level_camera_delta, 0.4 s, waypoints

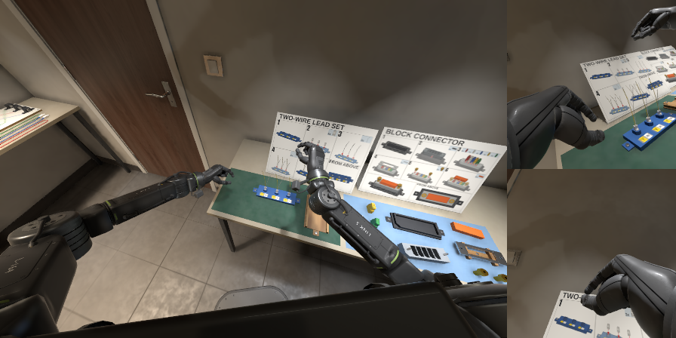R 159 409 429, -37 38 85, 38 -77 51, 0, tips 13 32 103, 14 45 104, 5 37 62, -9 34 55, -18 33 49. L -95 564 410, 68 73 10, -40 48 -78, 8, tips 13 -24 105, 13 -54 105, 5 -37 62, -8 -34 55, -18 -33 50. Base. Camera 696, 0 77 63, 100 0 0

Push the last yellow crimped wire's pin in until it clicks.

R470498486511488437502t499497501i499505501m500500501r500501501l500500500 L500500500500500500501t501500500i500500500m500500499r500500500l500500500 B500500500
